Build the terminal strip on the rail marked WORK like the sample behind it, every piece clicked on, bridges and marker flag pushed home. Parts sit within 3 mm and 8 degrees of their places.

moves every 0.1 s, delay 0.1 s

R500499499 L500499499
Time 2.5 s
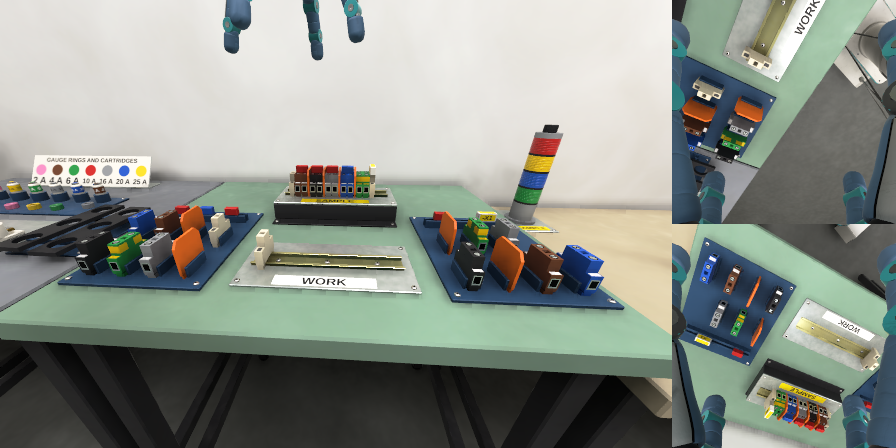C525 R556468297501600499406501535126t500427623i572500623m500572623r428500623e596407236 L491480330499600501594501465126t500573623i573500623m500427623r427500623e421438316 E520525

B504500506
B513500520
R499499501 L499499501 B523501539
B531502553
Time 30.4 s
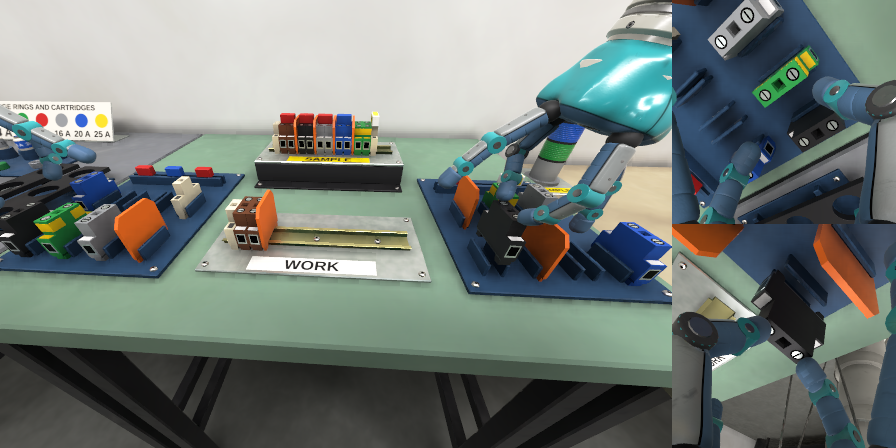C536 R548530303470595500494498400027t500480621i575500622m500520622r424500622e618441271 L416528313525597500498500400050t500532623i592500612m500468623r407500612e364446261 E507536

L488502498
L493502499
hold
hold
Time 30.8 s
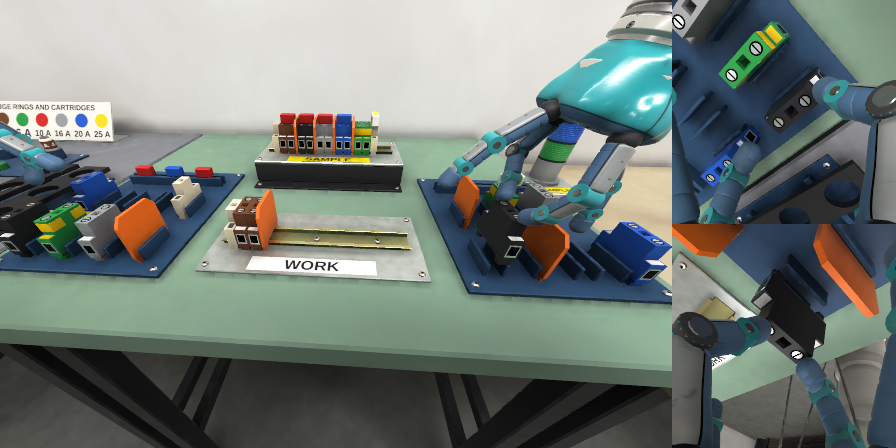C536 R548530303470595500494498400027t500480621i575500622m500520622r424500622e618441271 L410530313524597498493500400050t500532623i592500612m500468623r407500612e363446259 E507536

hold
R499500499502500499500
R499500499503500498500
R499501499502500498500
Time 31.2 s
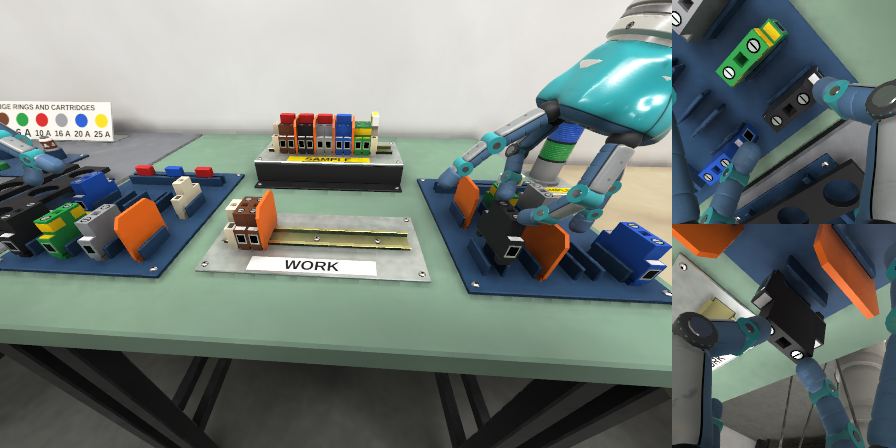C536 R548530303471596502494500400027t500480621i575500622m500520622r424500622e617440271 L410530313524597498493500400050t500532623i592500612m500468623r407500612e363446259 E507536

R500504499
R500506499
R500507499
R500507500
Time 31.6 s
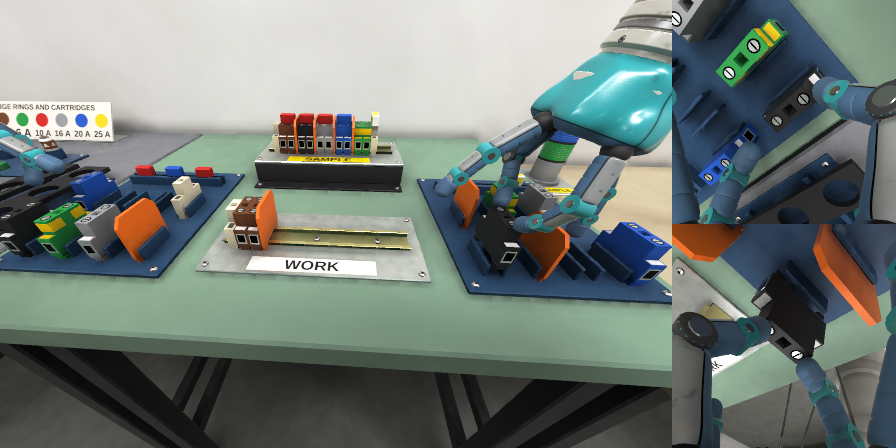C536 R548532303472596503494501400027t500480621i575500622m500520622r424500622e616440272 L410530313524597498493500400050t500532623i592500612m500468623r407500612e363446259 E507536

R500507500t500516492m500476486
R500504499t500510495i505500497m500483491r495500497
R500501499t500498499i512500494m500499498r487500493
Rt500489501i515500491m500510501r484500491
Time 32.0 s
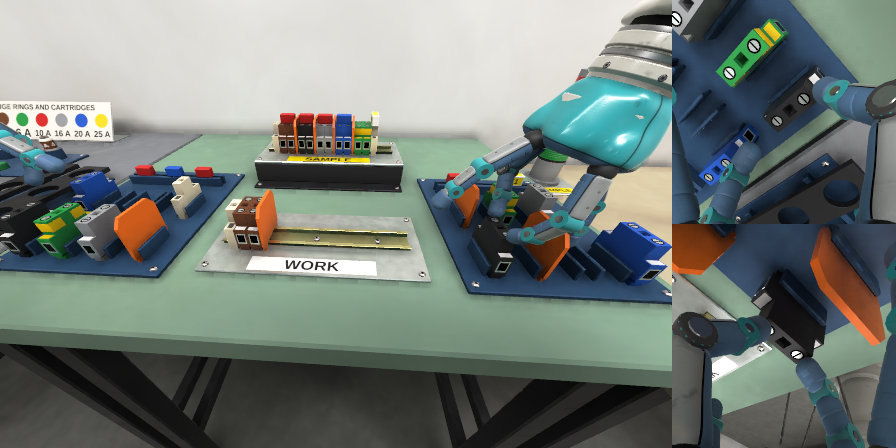C536 R548535303472596503494501400027t500480621i576500622m500520622r424500622e616442273 L410530313524597498493500400050t500532623i592500612m500468623r407500612e363446259 E507536

Rt500488502i513500491m500513502r486500491
Rr492500493
Rt500496501i505500496m500506501
Rr497500497
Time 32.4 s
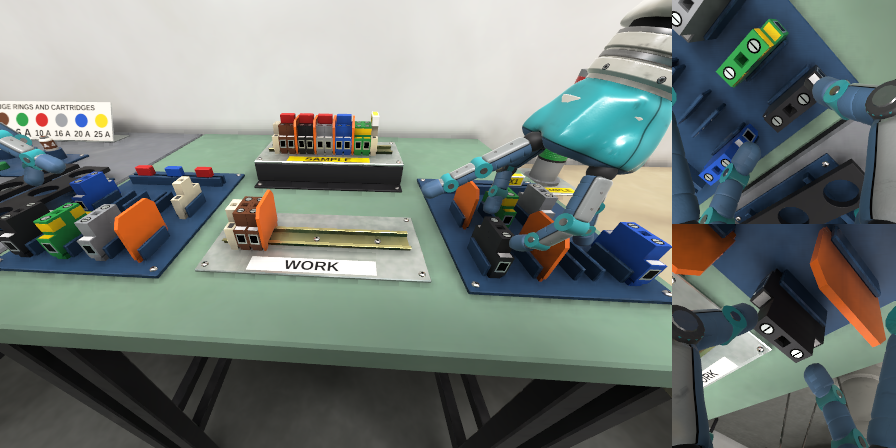C536 R548536303472596503494501400048t500469623i589500615m500530623r408500612e616442273 L410530313524597498493500400050t500532623i592500612m500468623r407500612e363446259 E507536

Rr494500495
hold
Ri503500497
Ri503500497r498500498
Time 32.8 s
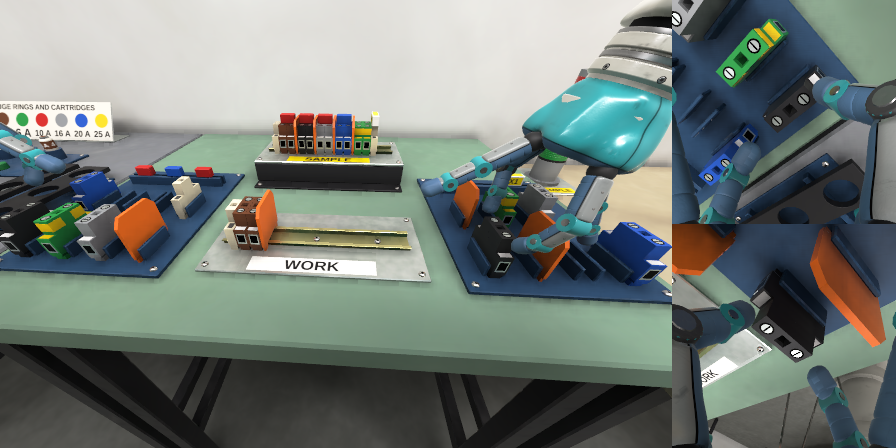C536 R548536303472596503494501400050t500468623i592500612m500532623r406500610e616442273 L410530313524597498493500400050t500532623i592500612m500468623r407500612e363446259 E507536

Ri503500497
hold
hold
R500494499500501499500r498500498 L500504499e502498503
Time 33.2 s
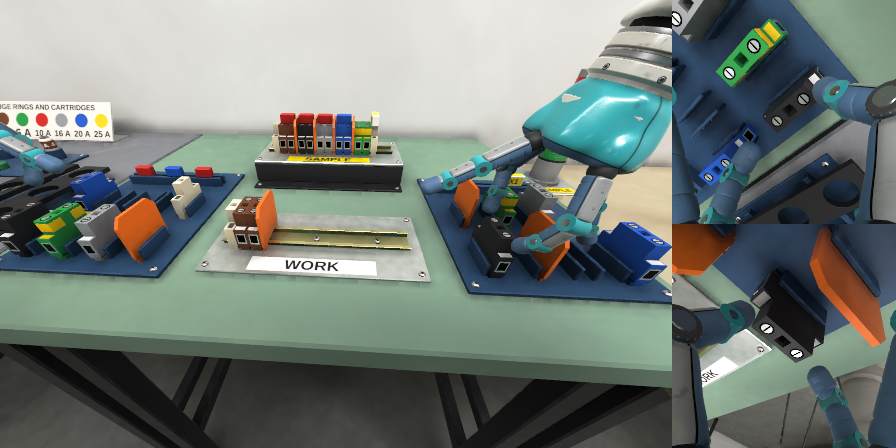C536 R548536303472596503494501400050t500468623i591500613m500532623r405500610e616442273 L410530313524597498493500400050t500532623i592500612m500468623r407500612e363446259 E507536

R500489500499501497500 L499510499
R499488500499501497500 L499512500
R499489500499501498500 L499513499t500496500m500503500
R500493499 L500509500t500492500m500508500
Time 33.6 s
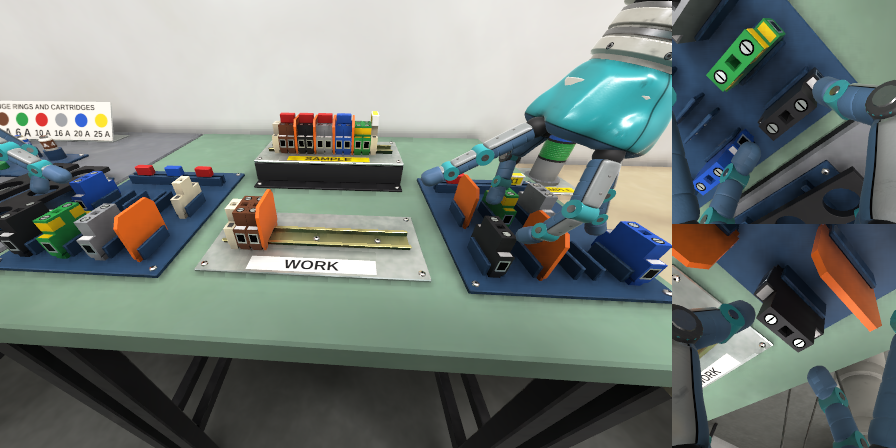C536 R548532303475597502493500400050t500468623i591500613m500532623r406500610e615440273 L410533313524597498493500400050t500532623i592500612m500468623r407500612e363446260 E507536

L500505499t500490497i503500497m500514496r498500498
L500502499t500498500i504500496m500502500r496500497
Lt500498500m500503500
Lt500483493i503500498m500522490r498500498
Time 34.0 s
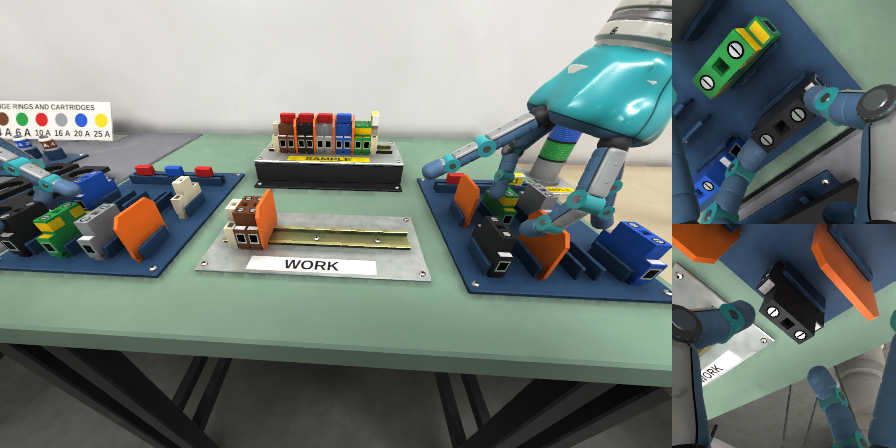C536 R548531303476597502493500400050t500468623i591500613m500532623r406500610e615439273 L410537313524597498493500400037t500525622i592500612m500475622r408500612e364447262 E507536

L500498500t500470483i500500499m500539474r502500501
L500495500t500466476i497500502m500544463r505500504
L500489499i495500504r505500504
L501481499t500468477i495500504m500544463r503500502
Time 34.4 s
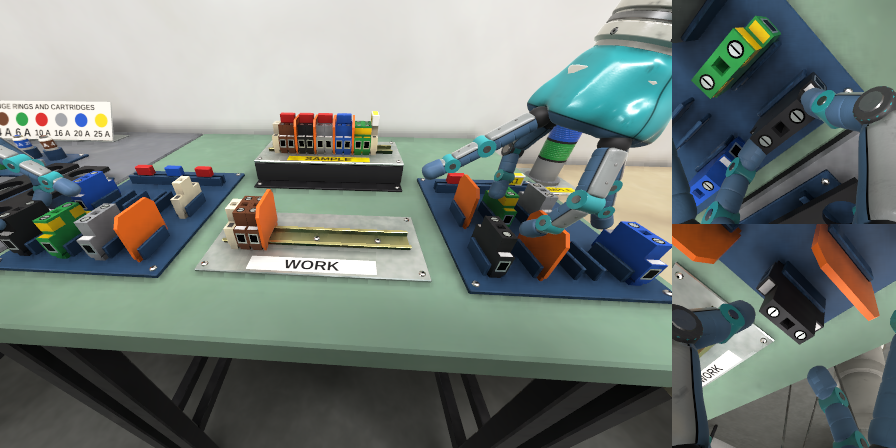C536 R548531303476597502493500400050t500468623i591500613m500532623r406500610e615439273 L410536313524597498493500400033t500522622i591500612m500476622r410500614e364447261 E507536

L500475499t500468478i494500504r502500502
L500472499i494500504m500545462r502500501
L500473500i494500503r502500501
L500478499i494500503
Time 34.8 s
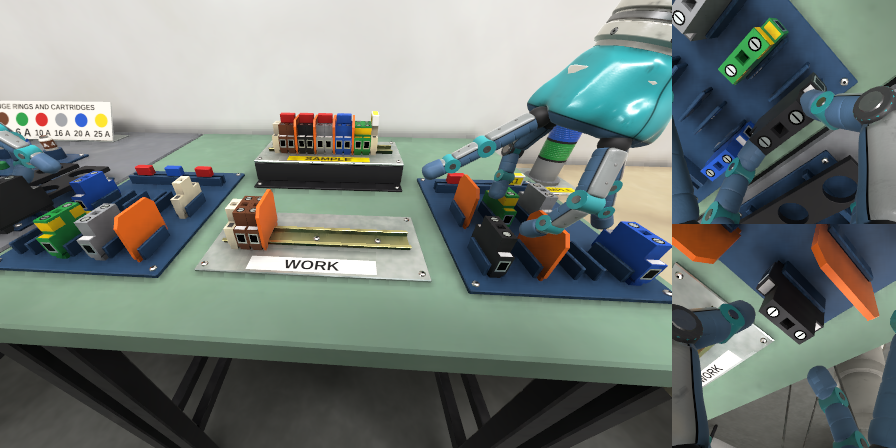C536 R548531303476597502493500400050t500468623i591500613m500532623r406500610e615439273 L410527313524597498493500400033t500522621i585500617m500476622r414500617e363445257 E507536

L500484499
L500491499i495500503
hold
hold
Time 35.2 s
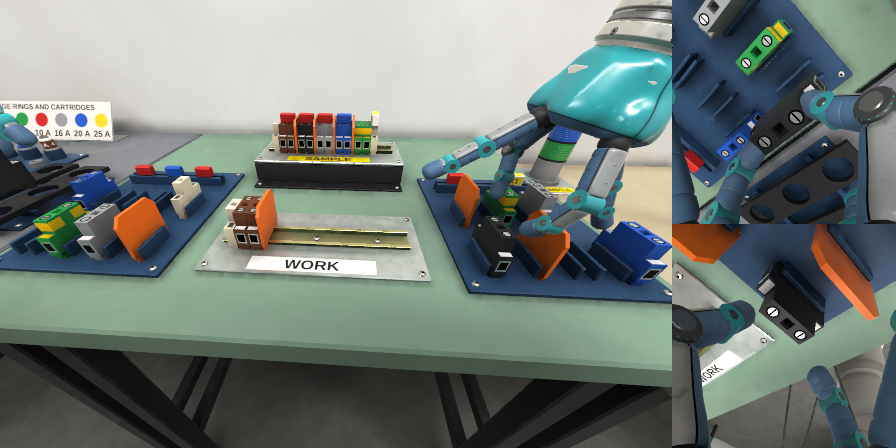C536 R548531303476597502493500400050t500468623i591500613m500532623r406500610e615439273 L410520313524597498493500400033t500522621i579500620m500476622r419500620e362444255 E507536

hold
hold
R500504500
R501510501
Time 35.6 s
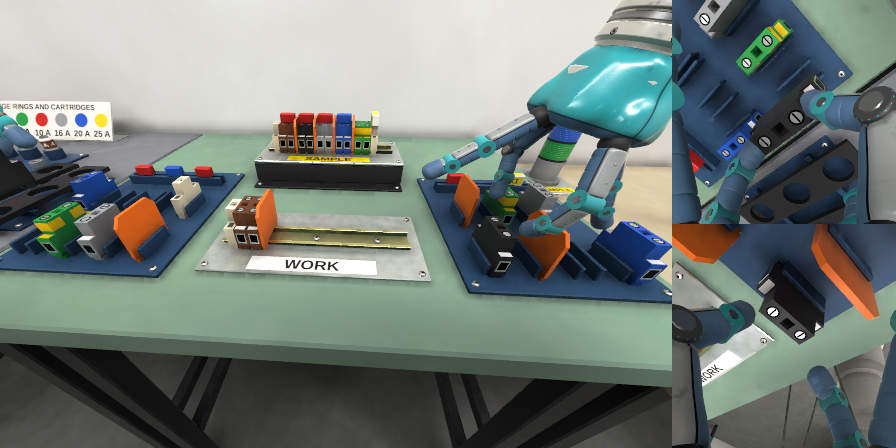C536 R548531303476597502493500400050t500468623i591500613m500532623r406500610e615439273 L410520313524597498493500400033t500522621i577500622m500476622r420500620e362444255 E507536

R501513500
R500512500t500504500i505500496m500496500r498500498
R500509500t500509500m500492500
R500505500t500510497i503500497m500486496r499500499
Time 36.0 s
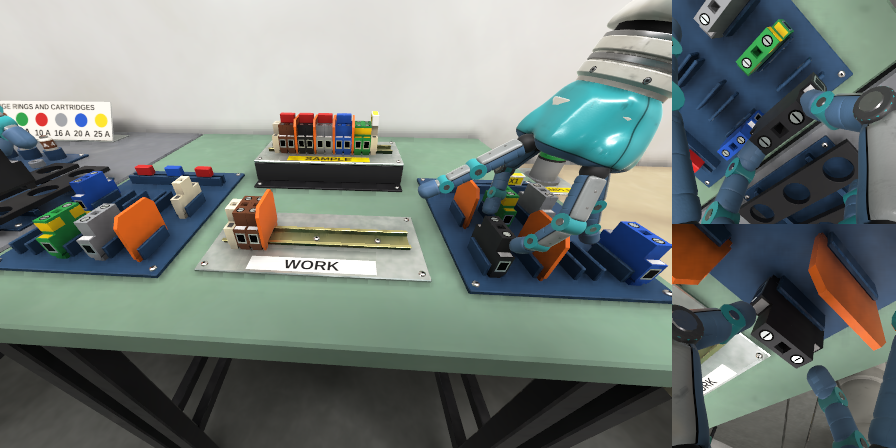C536 R548537304476597501493500400047t500470623i593500612m500530623r406500610e614442275 L410520313524597498493500400033t500522621i577500622m500476622r420500620e362444255 E507536

R500502499t500502500i503500497m500497500r498500498
Rt500502499m500496499
R500499499t500517493i498500501m500477490r499500499
Rt500530482i495500504m500461473r502500501
